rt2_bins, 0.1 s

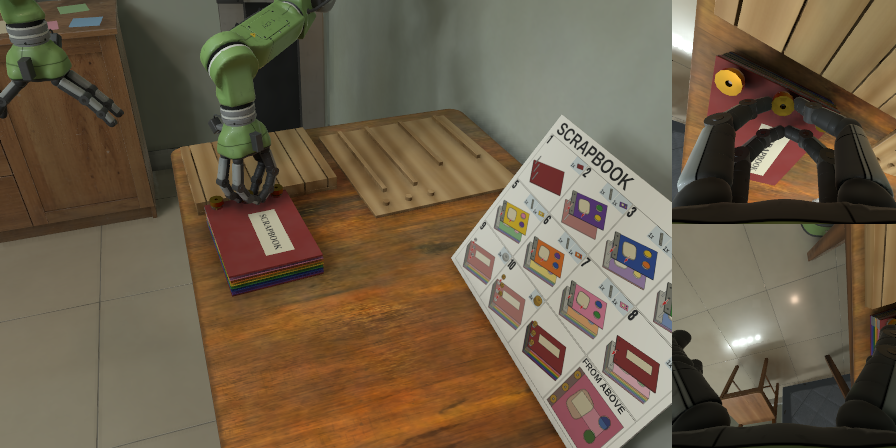R 549 -300 197, 0 0 -100, -7 100 0, 126, tips 18 -100 127, 18 103 129, -18 101 129, -18 -103 128. L 556 35 62, 7 8 -99, -74 67 0, 19, tips 18 16 146, 18 -19 146, -18 -4 143, -18 7 144. Base. Camera 1448 226 654, -81 -3 -59, -4 100 0

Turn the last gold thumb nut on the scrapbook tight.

0 128 128 128 128 128 128 0 128 128 128 128 128 128 128 128 128 128 128 128 128 128 127 128 128 128 247 128 127 127 128 130 127 128 130 127 128 126 127 128 128 128
